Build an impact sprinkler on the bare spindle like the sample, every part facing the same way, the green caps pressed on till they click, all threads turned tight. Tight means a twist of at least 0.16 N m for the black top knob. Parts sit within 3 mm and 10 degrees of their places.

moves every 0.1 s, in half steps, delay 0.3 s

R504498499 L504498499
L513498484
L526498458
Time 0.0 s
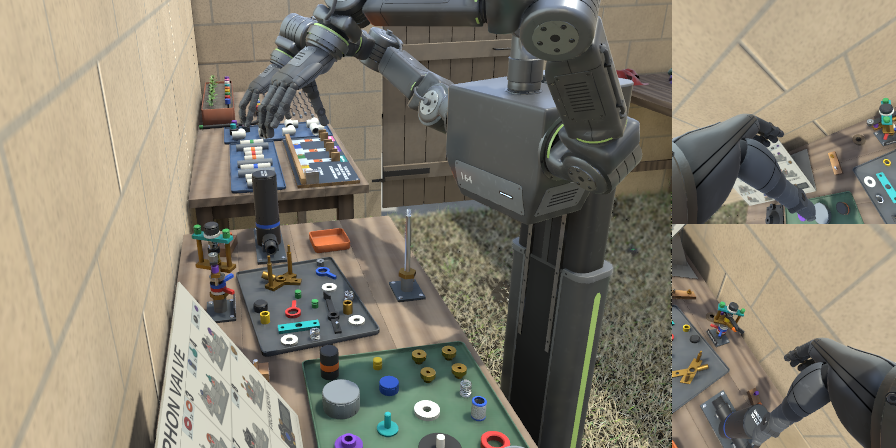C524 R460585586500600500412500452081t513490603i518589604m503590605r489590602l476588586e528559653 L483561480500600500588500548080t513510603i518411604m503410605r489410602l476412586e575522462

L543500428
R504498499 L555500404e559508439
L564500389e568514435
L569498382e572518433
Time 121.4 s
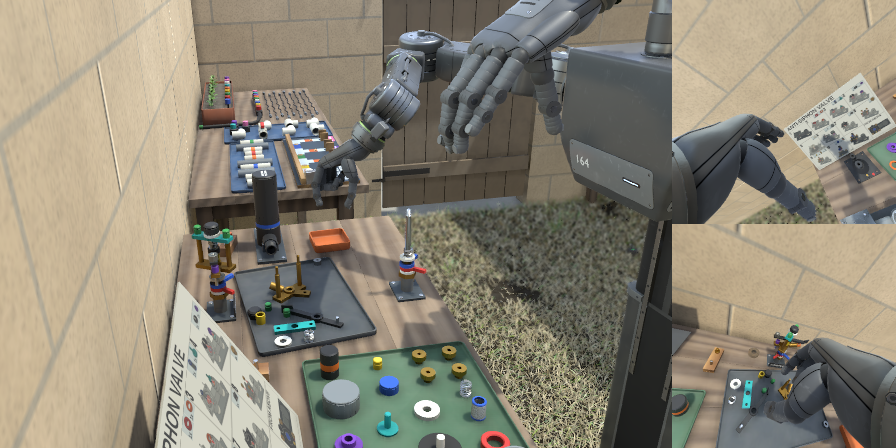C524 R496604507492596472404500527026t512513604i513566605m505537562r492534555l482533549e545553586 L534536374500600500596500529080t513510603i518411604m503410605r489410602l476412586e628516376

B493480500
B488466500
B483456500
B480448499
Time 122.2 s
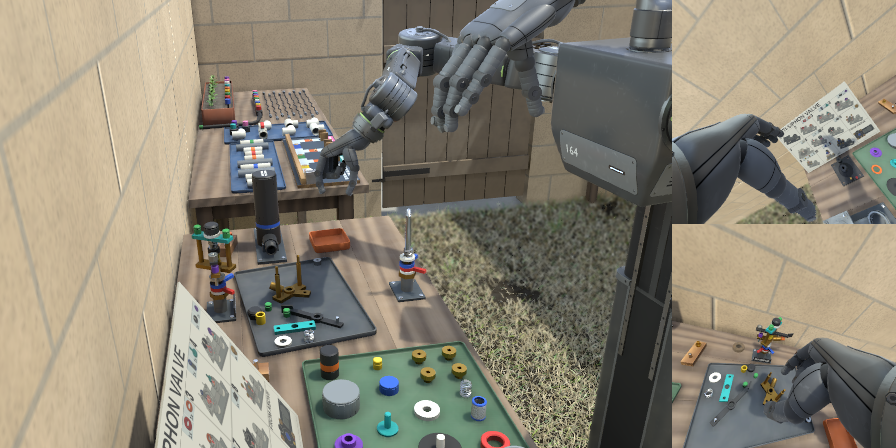C524 R498604527492596472404500527026t512513604i513566605m505537562r492534555l482533549e547553606 L535536394500600500596500529080t513510603i518411604m503410605r489410602l476412586e629516396

B482452500
B485462500
B490473500
B495486500
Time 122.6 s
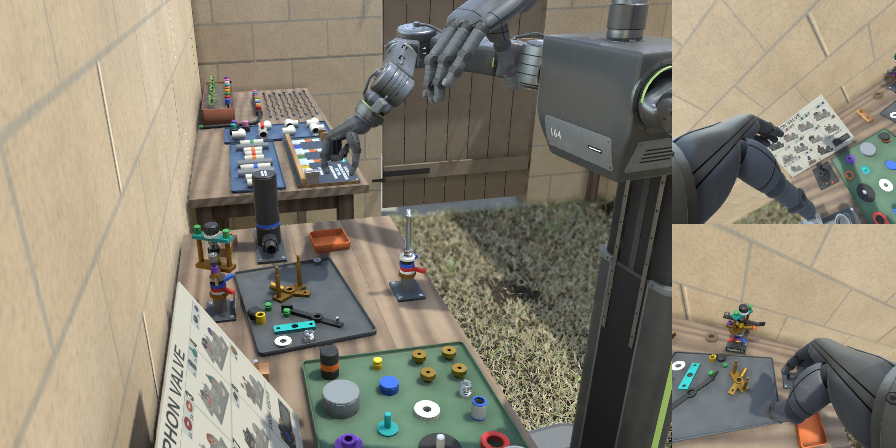C524 R499604553492596472404500527026t512513604i513566605m505537562r492534555l482533549e548553632 L537536421500600500596500529080t513510603i518411604m503410605r489410602l476412586e630516422

hold
hold
hold
hold
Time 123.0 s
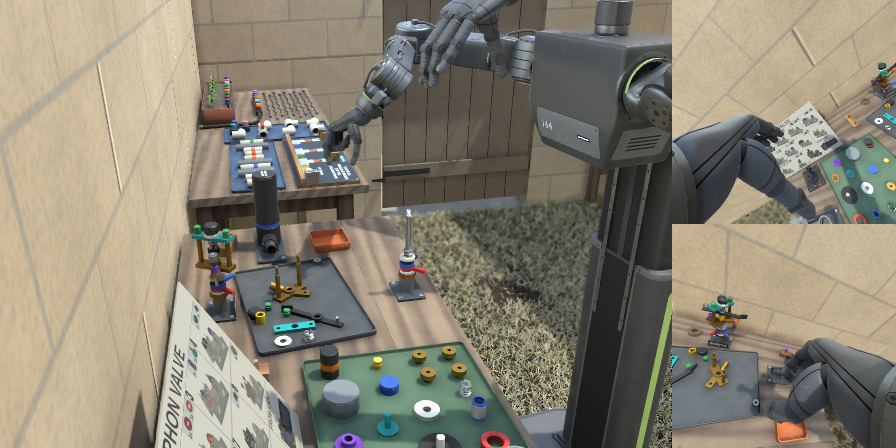C524 R500604568492595471404500527026t512513604i513566605m505537562r492534555l482533549e548553644 L538536435500600500596500529080t513510603i518411604m503410605r489410602l476412586e631517436

hold
hold
hold
hold
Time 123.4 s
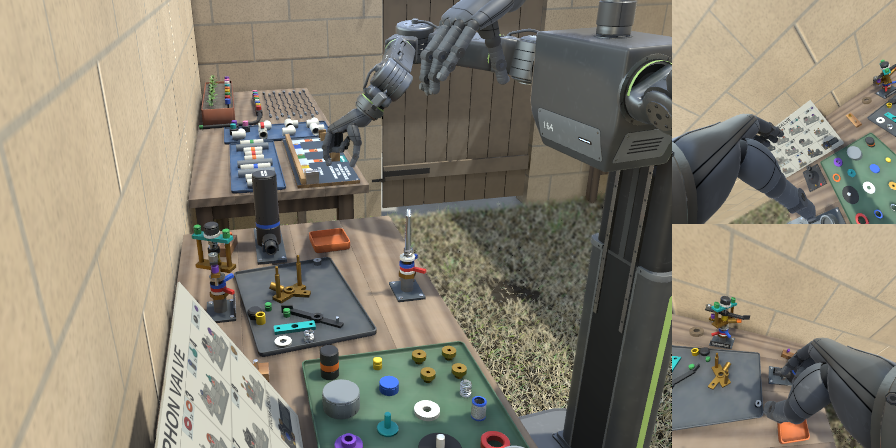C524 R500604565492596472404500527026t512513604i513566605m505537562r492534555l482533549e549553645 L538537432500600501596500529080t513510603i518411604m503410605r489410602l476412586e632516435

hold
hold
hold
hold
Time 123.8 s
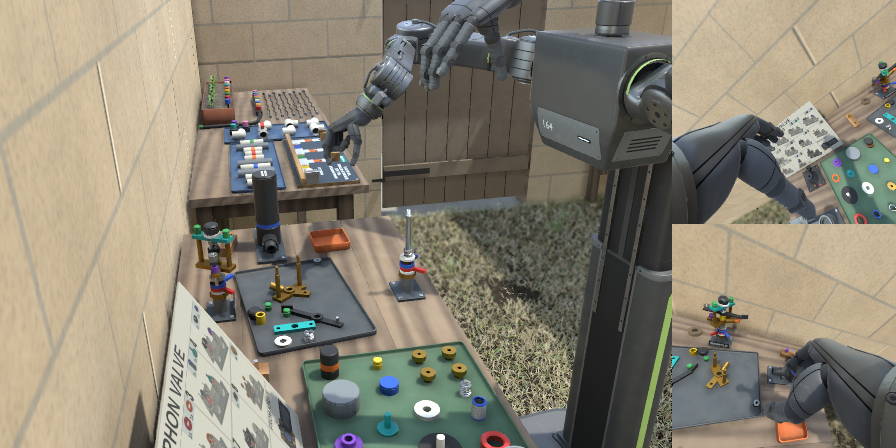C524 R500604566492596472404500527026t512513604i513566605m505537562r492534555l482533549e549553645 L538536434500600500596500529080t513510603i518411604m503410605r489410602l476412586e631516436

hold
R502504500 L502504500
R502514500e498516498 L502514500e496516501
R502532500e498532498 L502532500e496532501
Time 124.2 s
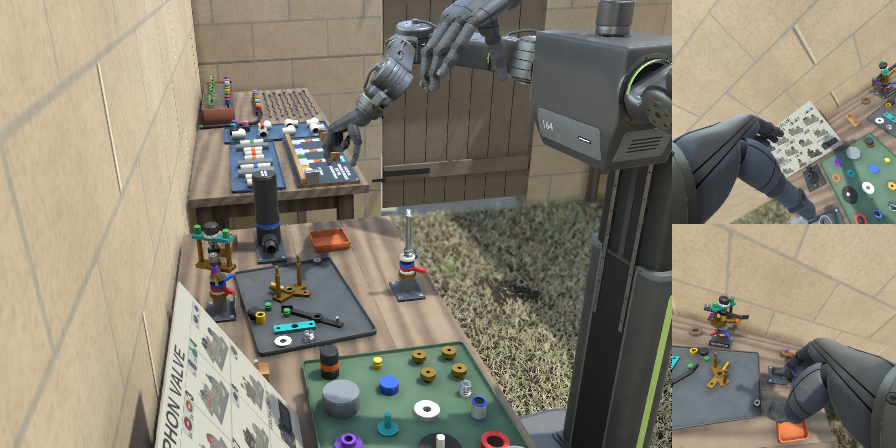C524 R500604566492596472404500527026t512513604i513566605m505537562r492534555l482533549e549553645 L538536433500600500596500529080t513510603i518411604m503410605r489410602l476412586e632516436

R502548500e498550498 L504548503e498548500
R502562502e498558498 L502562502e498558498
R502566502e498562498 L502564502e498560498
R502562502e498560498 L502562500e498560500
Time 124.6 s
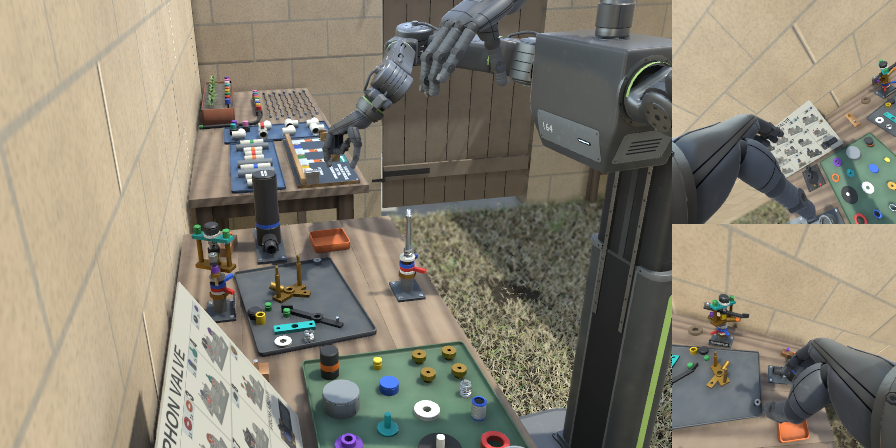C524 R500606566492596472404500527026t512513604i513566605m505537562r492534555l482533549e549555645 L538538433500600500596500529080t513510603i518411604m503410605r489410602l476412586e632518435

R502558500e498560498 L504558501e498558500
R502554500e498556498 L504554501e498556502
R502556500e498558498 L504554501e496556501
R502554500e498558498 L502554502e496556501
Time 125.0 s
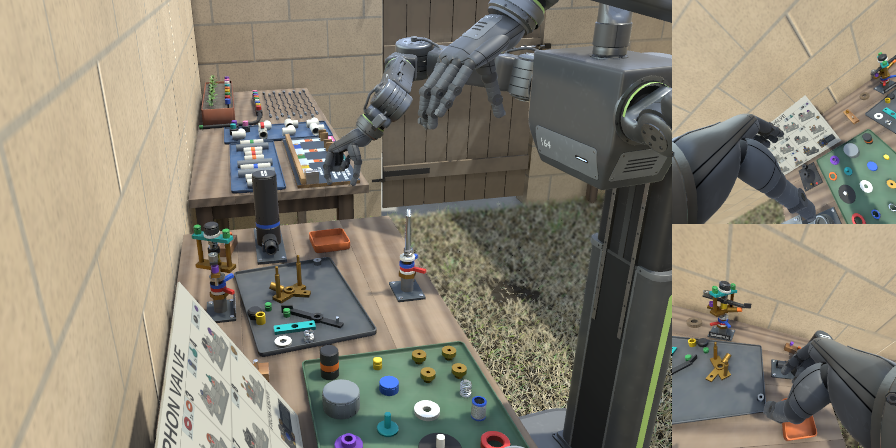C524 R500618566492596472404500527026t512513604i513566605m505537562r492534555l482533549e549567645 L538550433500600500596500529080t513510603i518411604m503410605r489410602l476412586e632530435

R502554502e498556498 L502554502e496556501
R502548502e500554500 L502548502e495554503
R502534502e500544500 L504534501e495544505
L504518501
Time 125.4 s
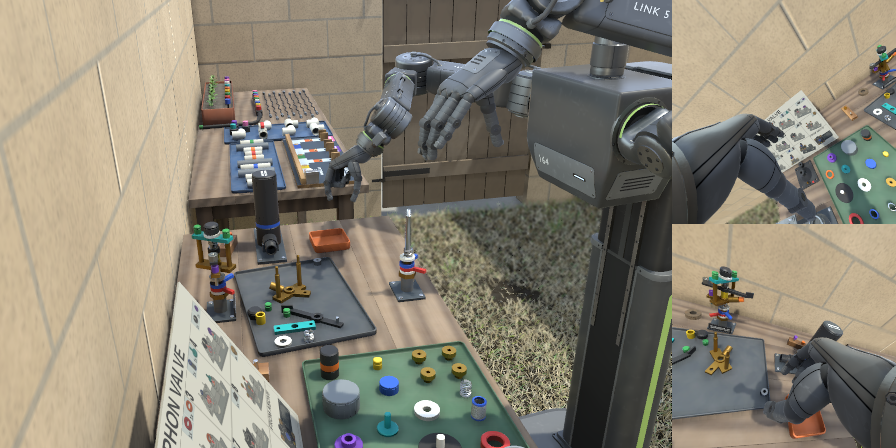C524 R500626566492596472404500527026t512513604i513566605m505537562r492534555l482533549e549574645 L538558433500600500596500529080t513510603i518411604m503410605r489410602l476412586e632537435

R504506501
hold
hold
hold
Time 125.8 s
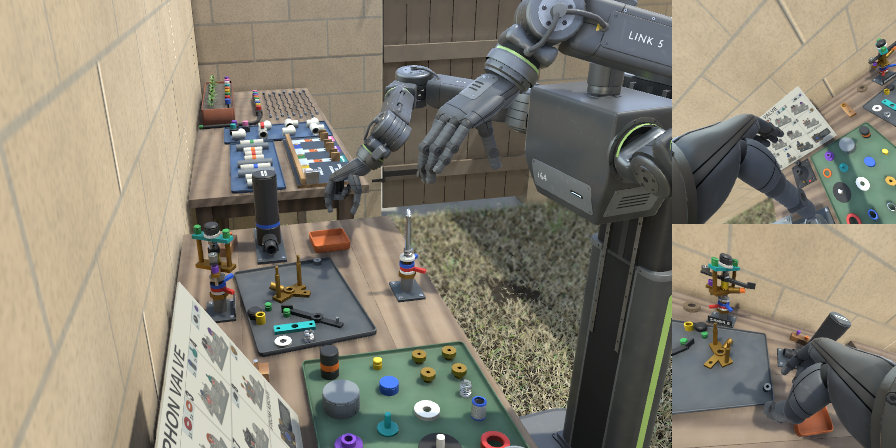C524 R500632566492596472404500527026t512513604i513566605m505537562r492534555l482533549e549582645 L538564433500600500596500529080t513510603i518411604m503410605r489410602l476412586e632545436

R484504487500484500500t500498500i500501500
R464508474500466500500t500493500i500507500
R442514458500446500500t500487500i500512500
R428518447500432500500t500484500i500516500
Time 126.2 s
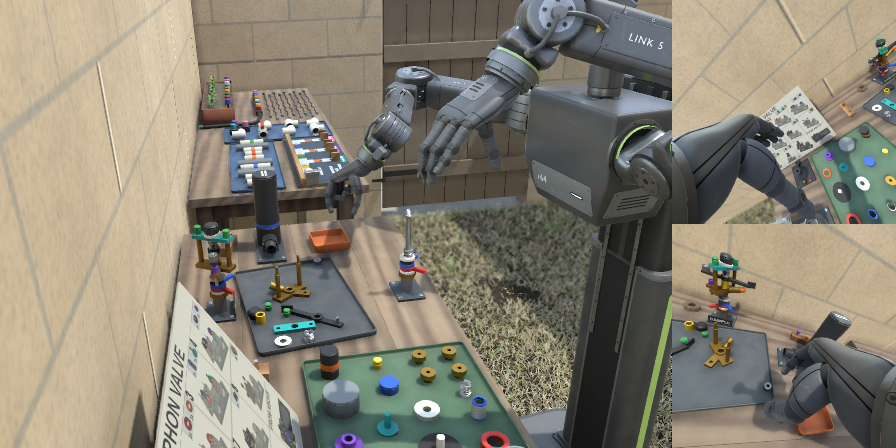C524 R500632566492596472404500527026t512513604i513566605m505537562r492534555l482533549e549582645 L538565433500600500596500529080t513510603i518411604m503410605r489410602l476412586e632545436

R419520439498422500500t500482499i500517498
R414520434498418500500e462504435
R412520434498416502500e455516417
R410518434497418504500
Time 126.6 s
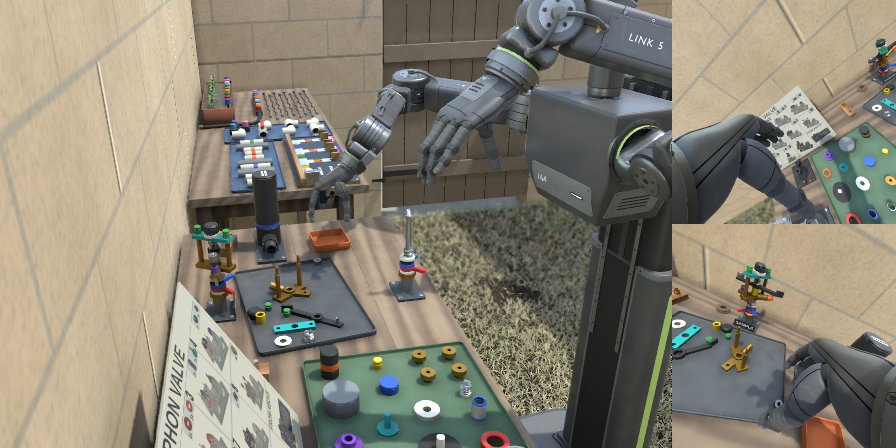C524 R491635559502596472400501498048t512499605i512581606m505537562r492534555l482533549e547583642 L538565433500600500596500529080t513510603i518411604m503410605r489410602l476412586e632545436

R413516436495422503500
R423516440495428503500
R436514448495440503500
R453512457495452503500
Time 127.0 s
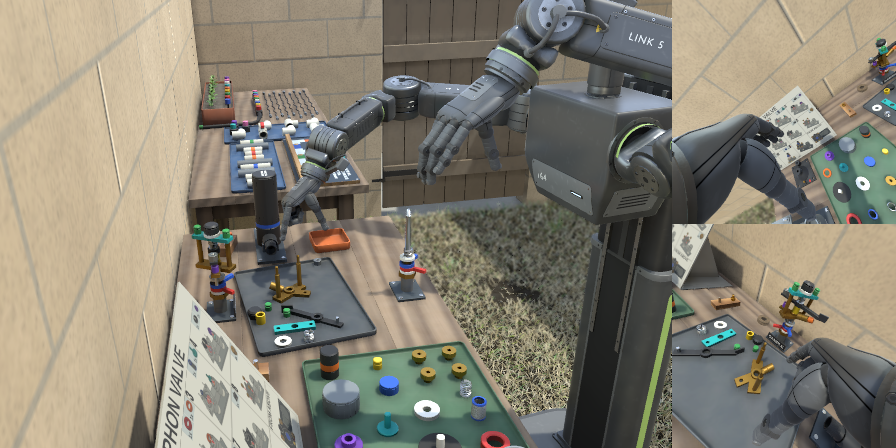C524 R477639549515596476412502453061t512489603i512589604m505537562r492534555l482533549e540585630 L538565433500600500596500529080t513510603i518411604m503410605r489410602l476412586e632544435

R474508473496468501500
hold
hold
R502500500
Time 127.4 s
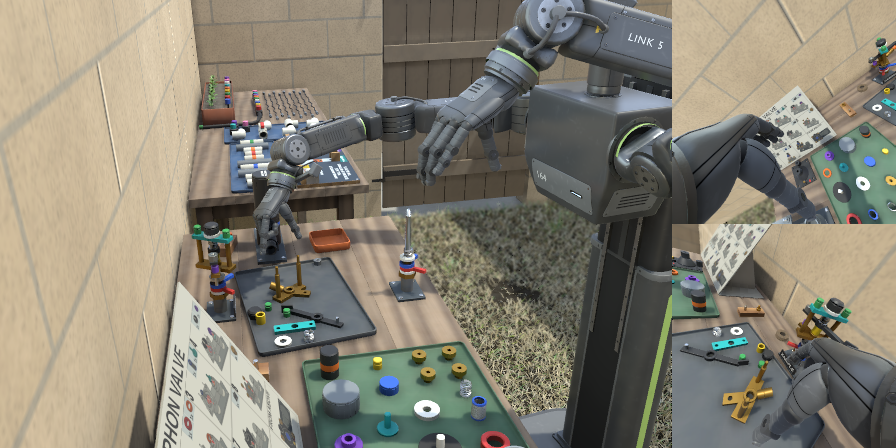C524 R467641541522596480432501427061t512489603i512589604m505537562r492534555l482533549e535593610 L538565433500600500596500529080t513510603i518411604m503410605r489410602l476412586e632544435

hold
hold
hold
L502498502
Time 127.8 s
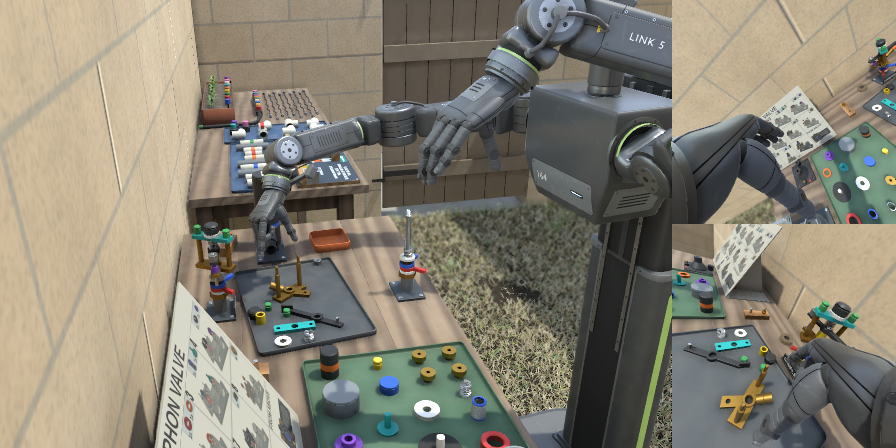C524 R466641540523595481435500424061t512489603i512589604m505537562r492534555l482533549e534595604 L538565433500600500596500529080t513510603i518411604m503410605r489410602l476412586e632544435

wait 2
R504498503
hold
R511504496
R521516485500500502500
R526538480
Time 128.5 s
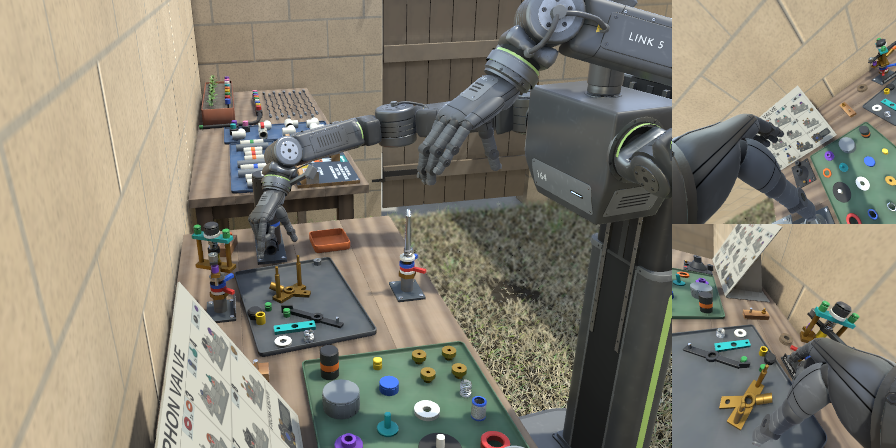C524 R466641540523595481435500424061t512489603i512589604m505537562r492534555l482533549e534595604 L538565433500600500596500529080t513510603i518411604m503410605r489410602l476412586e632544435

R523562482499502504500
R516578489
R511586496
R506580501498500502500
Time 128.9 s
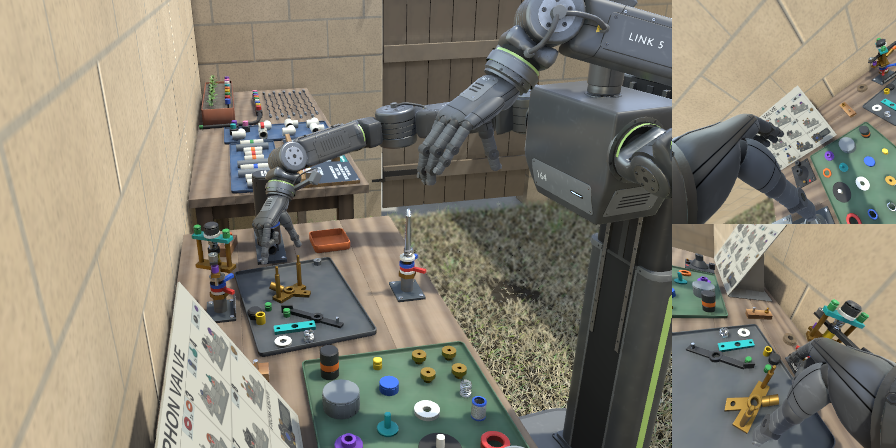C524 R468645537522596481435500424061t512489603i512589604m505537562r492534555l482533549e534596605 L538565433500600500596500529080t513510603i518411604m503410605r489410602l476412586e632544435

R504572503
R504558503
R504546501e504522478
R504530503
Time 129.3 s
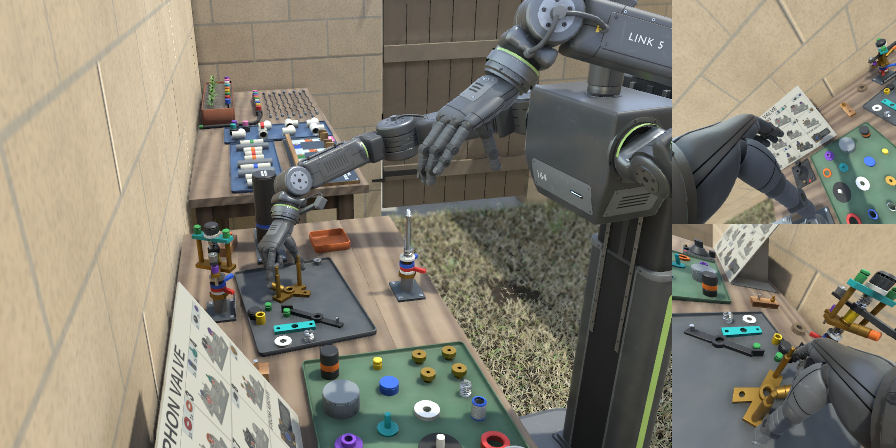C524 R469658536521596480435498424061t512489603i512589604m505537562r492534555l482533549e535603604 L538565433500600500596500529080t513510603i518411604m503410605r489410602l476412586e632544435

hold
hold
R504504501
hold
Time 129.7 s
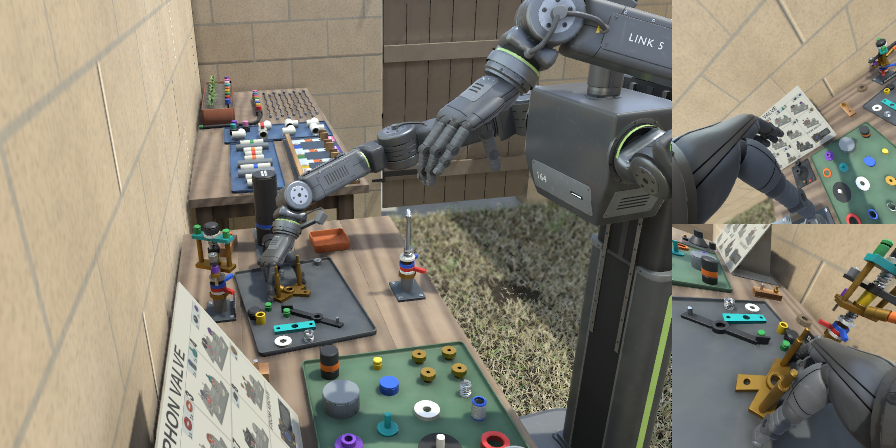C524 R469666536520596479435498424061t512489603i512589604m505537562r492534555l482533549e536607601 L538565433500600500596500529080t513510603i518411604m503410605r489410602l476412586e632545435

Rt500501500m500500501
hold
hold
hold
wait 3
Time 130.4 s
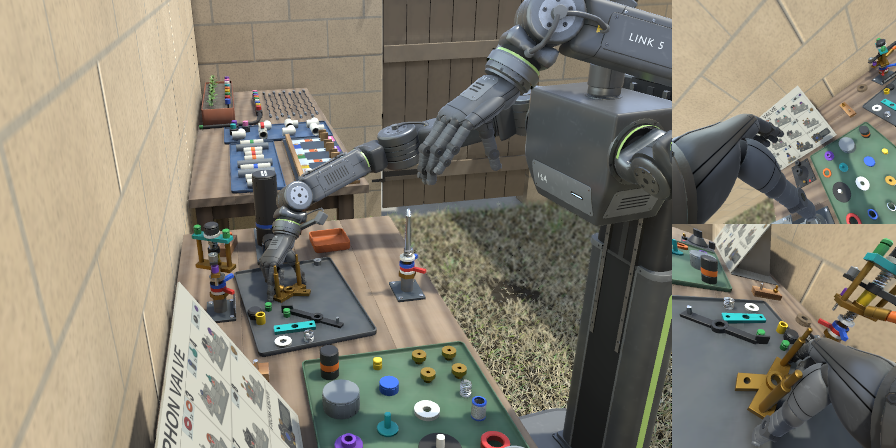C524 R469666536520596480435498424061t513489603i512589604m505536562r492534555l482533549e536607601 L538565433500600500596500529080t513510603i518411604m503410605r489410602l476412586e632545436

Rt500502500
hold
Rm499500501
Rt499503500r500499501
hold
Rt499504501l501499501
Rt499504501r499500500
hold
hold
Rr500501499
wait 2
